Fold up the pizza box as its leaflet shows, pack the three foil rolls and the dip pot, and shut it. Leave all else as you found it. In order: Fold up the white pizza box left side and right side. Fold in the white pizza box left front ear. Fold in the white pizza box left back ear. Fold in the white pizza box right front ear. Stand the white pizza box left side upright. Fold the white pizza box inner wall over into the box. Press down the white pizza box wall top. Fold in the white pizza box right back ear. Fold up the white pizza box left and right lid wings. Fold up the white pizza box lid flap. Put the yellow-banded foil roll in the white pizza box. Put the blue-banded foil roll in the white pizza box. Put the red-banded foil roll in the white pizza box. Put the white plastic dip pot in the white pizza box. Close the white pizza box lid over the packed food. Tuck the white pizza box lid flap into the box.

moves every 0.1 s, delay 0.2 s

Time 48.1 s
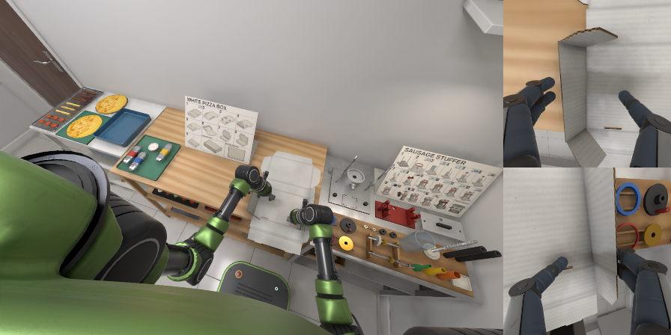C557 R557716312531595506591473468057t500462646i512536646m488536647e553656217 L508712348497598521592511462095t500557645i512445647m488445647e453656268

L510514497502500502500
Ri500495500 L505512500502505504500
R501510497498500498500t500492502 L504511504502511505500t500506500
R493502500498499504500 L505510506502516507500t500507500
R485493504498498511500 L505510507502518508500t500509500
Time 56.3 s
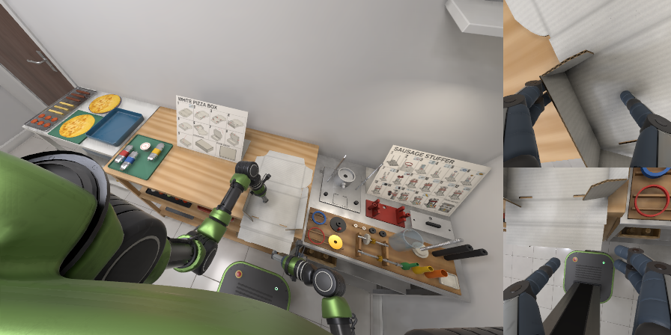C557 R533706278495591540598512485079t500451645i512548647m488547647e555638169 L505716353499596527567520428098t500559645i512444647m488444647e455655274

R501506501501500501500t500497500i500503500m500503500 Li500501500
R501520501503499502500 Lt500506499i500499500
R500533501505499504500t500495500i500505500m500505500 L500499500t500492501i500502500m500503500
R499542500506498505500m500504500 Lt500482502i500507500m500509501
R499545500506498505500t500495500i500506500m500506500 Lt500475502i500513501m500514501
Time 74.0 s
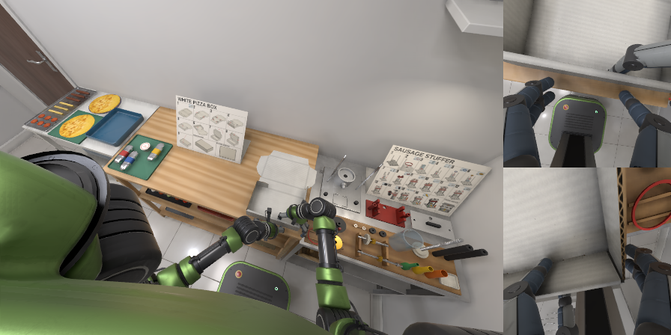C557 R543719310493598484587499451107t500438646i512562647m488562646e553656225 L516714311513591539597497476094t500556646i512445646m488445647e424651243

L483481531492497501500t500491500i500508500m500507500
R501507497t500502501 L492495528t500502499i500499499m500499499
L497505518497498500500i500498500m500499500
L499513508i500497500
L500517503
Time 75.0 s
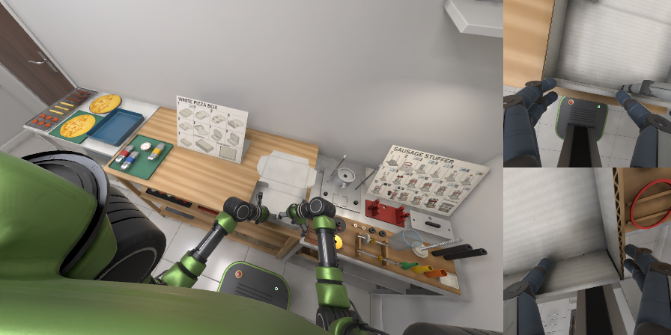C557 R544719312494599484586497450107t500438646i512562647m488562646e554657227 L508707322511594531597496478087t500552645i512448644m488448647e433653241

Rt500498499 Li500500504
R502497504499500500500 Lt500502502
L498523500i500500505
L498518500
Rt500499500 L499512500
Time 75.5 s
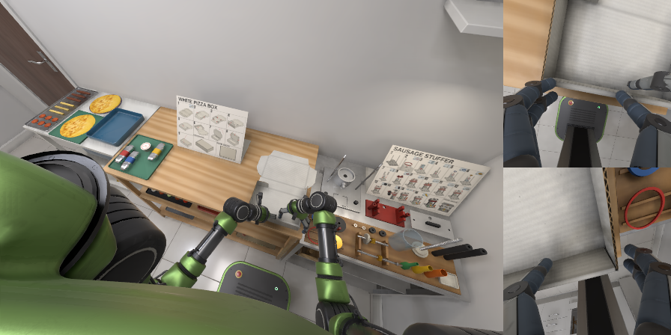C557 R545714314496598483586495449107t500438646i512562647m488562646e554657230 L508707322511594532597496478086t500552645i512448645m488448647e433652241

L499511500t500502501i500499504
hold
Lt500502500i500499501
R500500501 Lt500497499i500502499m500503500
Lt500492499i500506499m500507500
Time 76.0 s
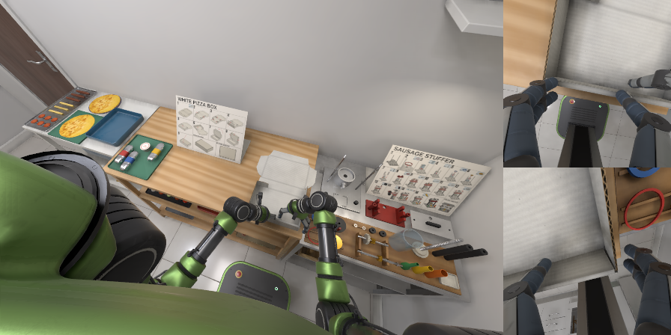C557 R545713314495598483586495449108t500437646i512562647m488562646e554656229 L508706321509595531598497479086t500552647i512450648m488448647e432652240

Lt500486499i500510500m500511500
Lt500489500i500508501m500506500
Lt500493500i500506501m500501500
R500501501 Lt500498501i500504501m500496500
Lt500499501i500503501m500495500
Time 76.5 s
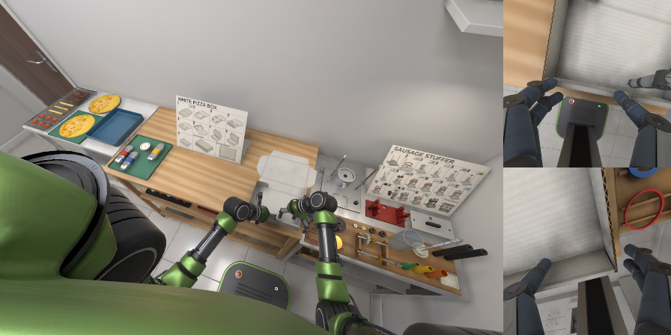C557 R545713314495598483586495449108t500437646i512562647m488562646e554656229 L508706321510595530598496479079t500549645i512449646m488457647e432652240

Lt500500501i500502501m500495500
Lt500501500
Li500501501m500497500
Lt500502500
R500500501 Li500500502
R504489504503497498500 Lm500499500
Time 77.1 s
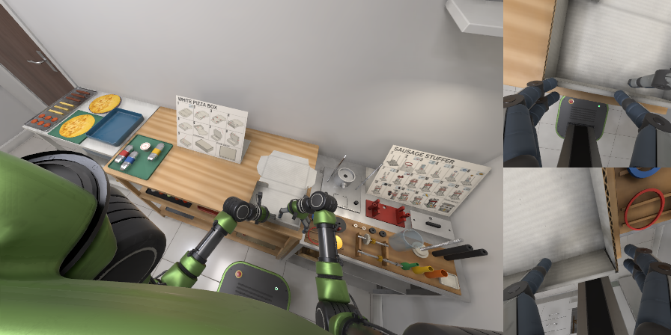C557 R545714314495598483586495449108t500437646i512562647m488562646e554656229 L508706321510595530598496479082t500550645i512449645m488451647e433652240

R513470509507493496500
R517461513510491495500t500502500i500499500m500497500
R517466515509492495500t500506501i500496501m500494501 Lt500502501m500499500
R514480518507494495500t500501500i500499500m500498501
R513491523505496496500t500509501i500493501m500492501 Li500499501
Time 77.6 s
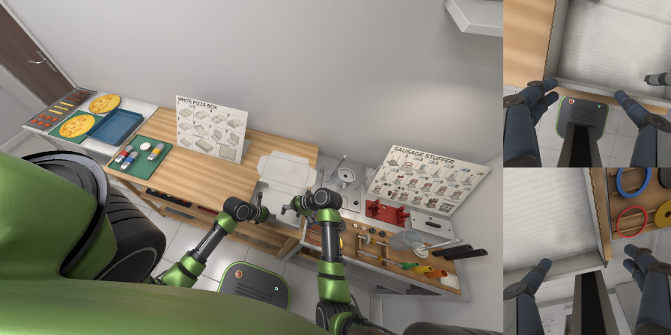C557 R549705317500600490589495455106t500438646i512561647m488561646e554656229 L508706321510595531598496479083t500550645i512450645m488450647e432652240

R513497529505497496500t500501499i500499499m500497499
R514499532505498496500t500503499i500497499m500497499
R515500532505498495500t500502499i500498499m500497499
R515500532506498495500t500504500i500496500
R514500532506498496500t500505500i500495500m500495500
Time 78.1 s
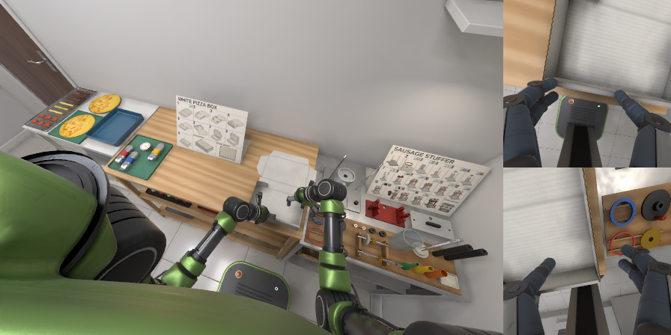C557 R555701327507600499591493459095t500444646i512556647m488554646e555656236 L508706321511595530598496478083t500549646i512449645m488449647e433652240

R514500532506498496500t500505500i500495500
R514499533505498496500t500505500i500495500m500494501
R514499533505498496500t500505500i500495500
R514500532505498496500t500505500i500495500m500495500
R514500532506498495500t500505500i500495500m500496500
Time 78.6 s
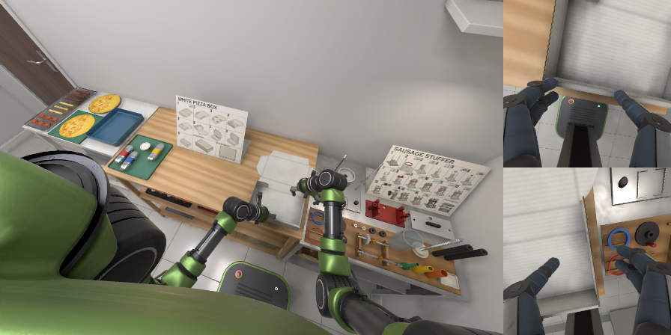C557 R561701341513599507592490461082t500450645i512550647m488548647e557655245 L508706321511595530598496478083t500549646i512449645m488449647e433652240

R514500532506498495500t500505500i500495500m500495500
R514500532506498496500t500505500i500495500m500495500
R513503528505498496500t500505500i500495500m500495500
R509507523504498497500t500504500i500495500m500495500
R505515515t500505500i500495500m500495500
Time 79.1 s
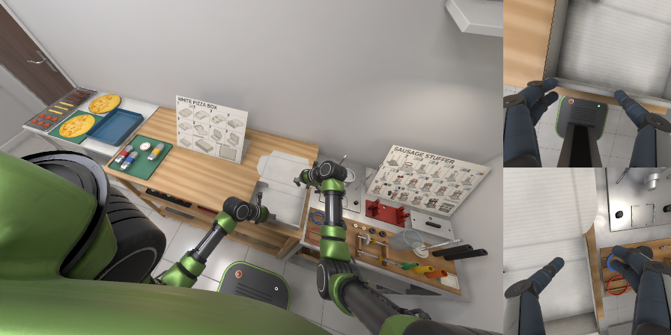C557 R567701354519597515592488463068t500458645i512543647m488542647e558652254 L508706321511595530598496478083t500549646i512449645m488449647e433652240

R500521510t500505500i500495500m500495500
R497527505t500505500i500495500m500495500
R494529503t500504500i500495500m500495500
R486524504t500501500i500499500m500499500
R472515507t500507499i500495499m500495499
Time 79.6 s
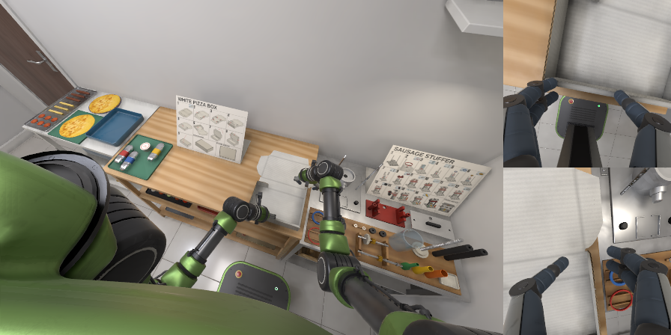C557 R568708360521596517592487464054t500464646i512536647m488535647e559650259 L508706321511595530598496478083t500549646i512449645m488449647e432652240

R461506505t500501500i500497500m500499500
R458502499t500505499i500496499m500496499
R461501487t500498500i500500501m500499500
R468501476
R479500466
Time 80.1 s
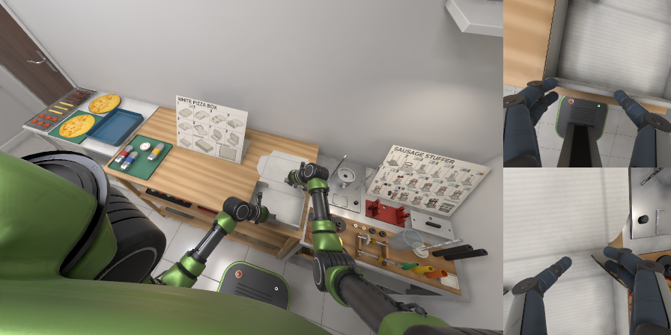C557 R555713361521596518592486464046t500469645i512531646m488533647e556650259 L508706321511595530598496478083t500549646i512449645m488449647e432652239

R491500460m500498500
R501501462
R508501469
R509501480
R507501490
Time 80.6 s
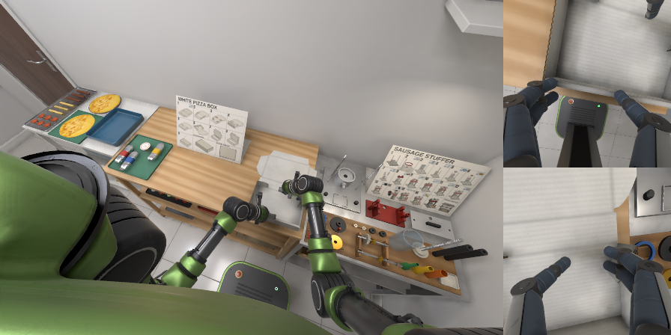C557 R549713347521596518592487464048t500467645i512533647m488531646e554654246 L508706321511595530598496478083t500550646i512450645m488449647e433652240

hold
Rm500505501
R499498504500500500500m500506501
R493492512m500507501
R490478519m500507501
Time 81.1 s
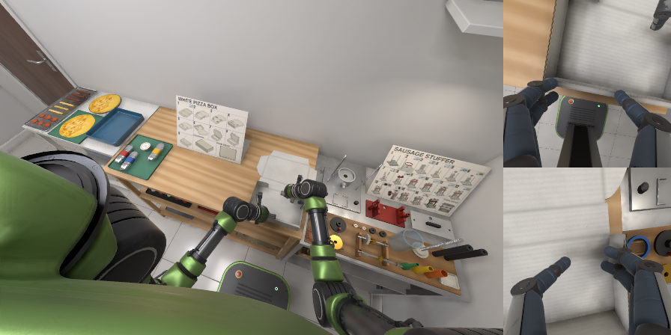C557 R551713343521596518592486464046t500467645i512533647m488528646e554655241 L508706321511595530598496478083t500550646i512450645m488449647e433652240

R490462521
R495457519501500500500m500501500 L500508499
R501465515501500501500m500499500 L500504499
R513477516504499503500t500501500i500498499m500498499 L500503499
R529488521508499506500t500505500i500495499m500495499 L500505499
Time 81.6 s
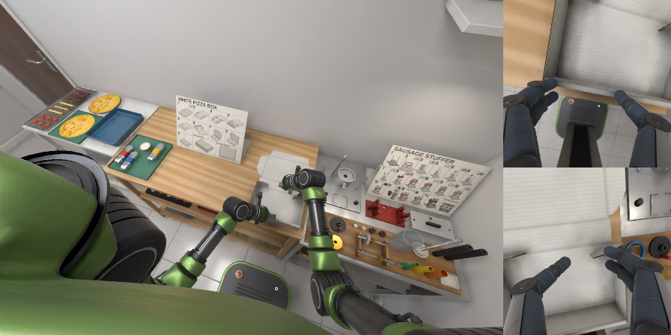C557 R548701350521596518592487464050t500467645i512533647m488534647e554654247 L508706321511595530598496478083t500550646i512450645m488449647e433652239

R543493526512499508500t500501500i500498499m500498499 L501507499
R551496528514499510500t500507499i500494499m500494499 L501510499
R554498530515498510500t500501500i500499500m500499500 L500511498
R555498531515498511500t500504499i500497500m500497500 L499511497499501500500
R555499531515498511500t500500501i500501501m500500501 L498511495
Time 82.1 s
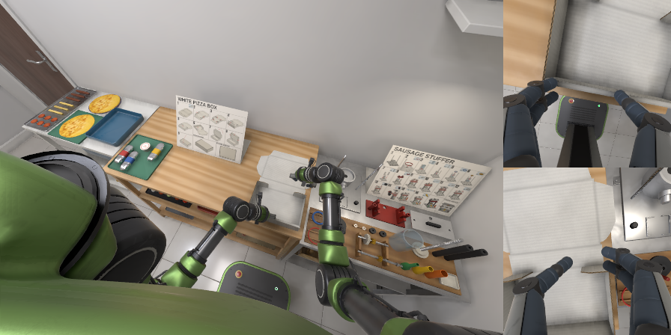C557 R561696359511594531594501465040t500471645i512528646m488529646e557653251 L508706321511595530598496478083t500550646i512449646m488449647e433652240

R554500530515498511500t500499501m500499501 L497510493
R546503525513499510500 L497510492
R533507517511499510500m500499500 L497510490
R521514509509499511500 L497510491
R514523504508498514500 L497510492
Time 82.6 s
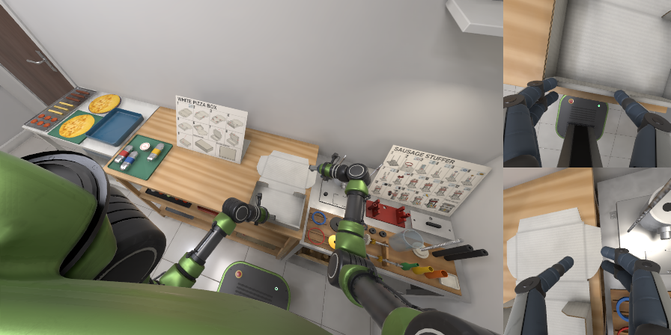C557 R582696372495586550593522470040t500471646i512528647m488528647e567649258 L507706319511595530597496478083t500550646i512449645m488449647e431652238

R509524502507499513500
R506516501505499509500
hold
R500502500
hold
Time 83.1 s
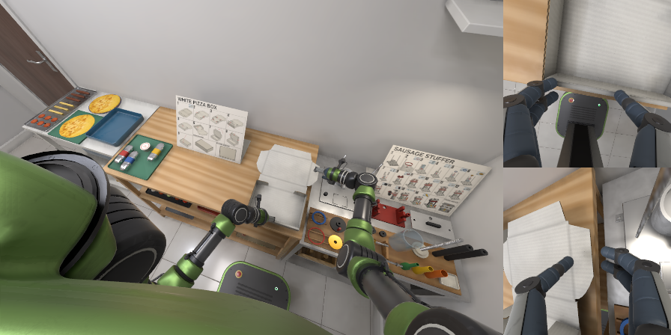C557 R587704374481579558588540475040t500471646i512528647m488528647e573646263 L507706318511595530597496478083t500550646i512449645m488449647e430652237

hold
hold
hold
R499500499
hold
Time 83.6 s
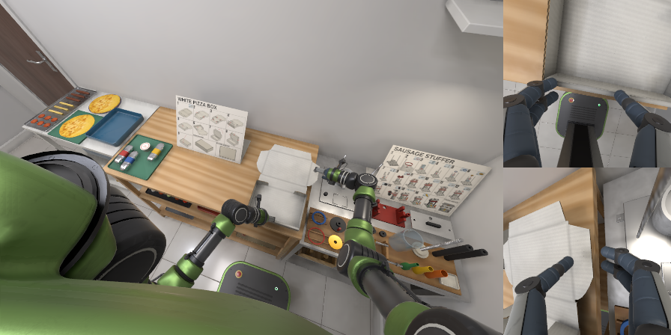C557 R587704374480579559588540475040t500471646i512528647m488528647e574646264 L507706318511595530597496478083t500550646i512449645m488449647e430652237

hold
R500499499
hold
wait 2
R499509502502500505500
R498517503505500510500
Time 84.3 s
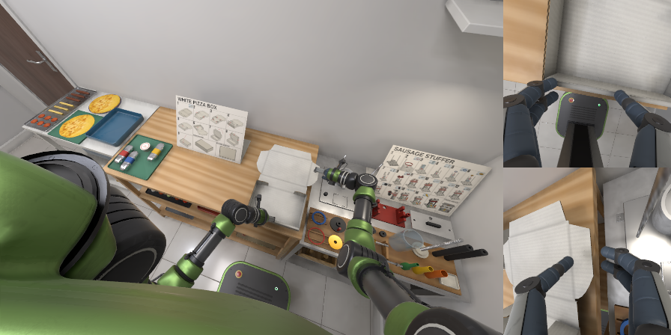C557 R587704374480579558588540475040t500471646i512528647m488528647e574646263 L507706318511595530597496478083t500550646i512449645m488449647e430652237

R497522505507500513500
R496520505507501512500
R490514506505501508500
R483507506
R478502507501500502500
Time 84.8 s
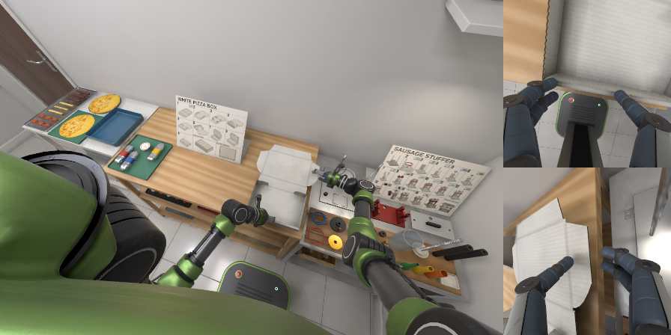C557 R586711375470571564582554478040t500471646i512528647m488528647e578643268 L507706318511595530597496478083t500550646i512449645m488449647e430652237

R477501507 L499508498
R483501504502499499500 L500500499
R490502501503498498500 L501491501
R497502498505497497500 L502485503
R499501497505497498500 L504481506500501500500t500500499i500501501m500501500
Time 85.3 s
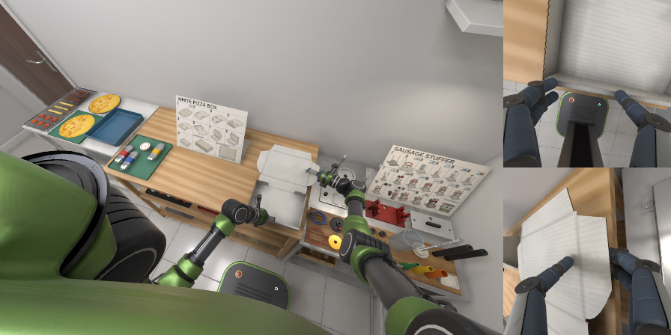C557 R578712378469569566581556480040t500471646i512528647m488528647e576642270 L507706318510595529597496478084t500551646i512450646m488449647e431652237

R499501497504497498500i500499500 L513488518500503502500i500502500
L524495532500505504500t500498500i500503500m500503500
L533501544500507505500t500495500i500504500m500504500
L535504548500507505500t500497500m500502500
L529507539500506504500t500496500i500503500m500502500
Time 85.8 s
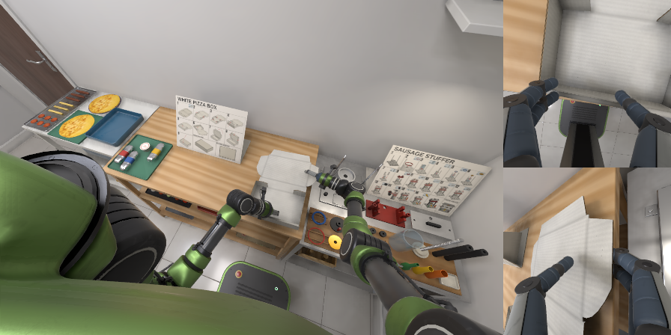C557 R578713378468566568583554486040t500471646i512528647m488528647e576642271 L512701325509595529597499474083t500550645i512451647m488451647e436654244

L519511525t500490500i500508500m500507500
L509519511t500498500i500501500m500501500
R499498497i500499499 L503527503t500492500i500506500m500506500
L500532500500500500500t500502500i500501500m500502500
R499497498 L500533499m500502500
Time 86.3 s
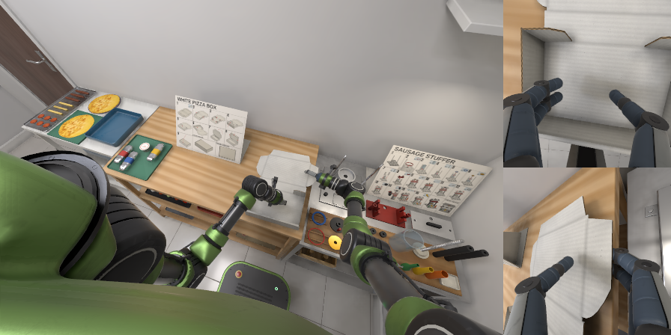C557 R577713377468566568583554486040t500471646i512528647m488528647e576642270 L521707337506596528595503468069t500542645i512456647m488456647e447656259

R498488494502494496500 L500532500t500503500
R496477488504489492500 L500529500
R495469483505484489500 L499521499
R493466479506483487500
R492467477506484486500i500499501
